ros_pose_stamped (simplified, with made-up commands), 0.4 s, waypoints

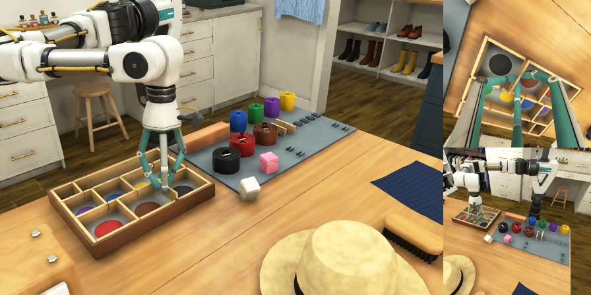R 453 -488 53, 2 -11 -99, -29 -95 10, 9, tips 0 -5 199, 12 7 200, -11 7 200. Base. Camera 937 -999 543, -47 73 -49, 84 54 -1
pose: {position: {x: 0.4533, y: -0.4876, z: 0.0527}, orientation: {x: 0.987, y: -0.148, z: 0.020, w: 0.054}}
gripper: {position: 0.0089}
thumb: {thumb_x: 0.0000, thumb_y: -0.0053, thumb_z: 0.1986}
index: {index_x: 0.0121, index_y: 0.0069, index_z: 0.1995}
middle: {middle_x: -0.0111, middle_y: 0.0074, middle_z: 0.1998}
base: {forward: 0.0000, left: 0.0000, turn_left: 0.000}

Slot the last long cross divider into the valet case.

pose: {position: {x: 0.4522, y: -0.4878, z: 0.0457}, orientation: {x: 0.988, y: -0.146, z: -0.014, w: 0.048}}
gripper: {position: 0.0000}
thumb: {thumb_x: 0.0000, thumb_y: 0.0088, thumb_z: 0.1933}
index: {index_x: 0.0061, index_y: -0.0055, index_z: 0.1958}
middle: {middle_x: -0.0039, middle_y: -0.0055, middle_z: 0.1953}
base: {forward: 0.0001, left: 0.0001, turn_left: 0.000}
